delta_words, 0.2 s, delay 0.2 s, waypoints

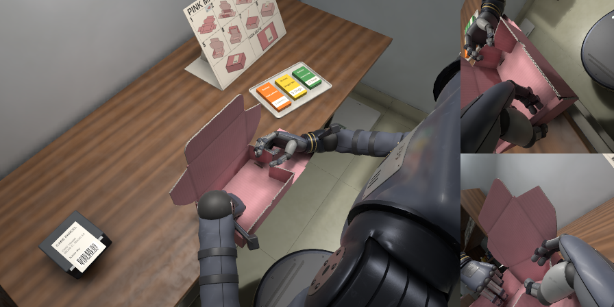R 92 794 520, -64 6 -76, -74 -30 60, 31, tips 18 27 123, 24 73 125, 7 74 125, -10 41 64, -21 39 58. L -32 831 337, -34 94 -9, -60 -29 -75, 24, tips 15 -31 124, 23 -70 125, 6 -70 126, -10 -41 63, -21 -40 56. Base. Camera 1648, -1 83 56, 100 2 0

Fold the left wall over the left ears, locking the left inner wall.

R right 2 down 4 near 1 tipright 1 open 4t496494501i500499500m499499500r500500500l500500500 L left 2 up 1 near 1 tipaway 0 close 17t501482495i499508498m500512496r499499498l500500498 B500500500
